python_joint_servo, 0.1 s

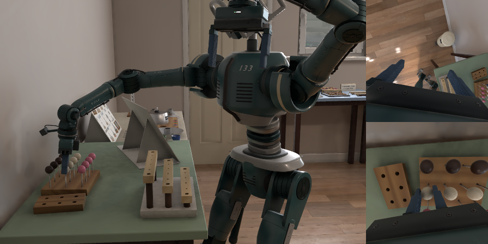R joints 87 43 -107 58 -87 66 -138, 598 -387 95, 12 -6 -99, -43 -90 0, 28. L joints 152 50 -124 84 -65 103 -129, 451 352 508, 20 8 -98, 42 -91 1, 110. Torso joints 437. Base. Camera 1102 1010 567, -59 -78 -21, -80 60 -2
right.servo_j([1.510, 0.744, -1.875, 1.007, -1.518, 1.151, -2.416])
right.gripper.move(0.028)
left.servo_j([2.647, 0.868, -2.159, 1.467, -1.135, 1.795, -2.246])
left.gripper.move(0.110)
torso.move(0.437)
base.move(0.000, 0.000, 0.000)

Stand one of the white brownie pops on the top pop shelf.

right.servo_j([1.514, 0.746, -1.875, 1.011, -1.518, 1.156, -2.415])
right.gripper.move(0.027)
